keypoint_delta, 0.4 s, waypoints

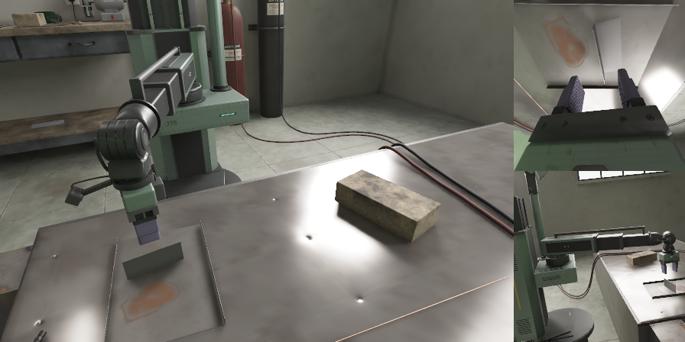R -229 379 476, 0 100 0, -48 1 88, 56. Camera 960, -1 48 88, 100 3 0

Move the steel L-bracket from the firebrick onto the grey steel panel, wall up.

R500576500500501500500501500
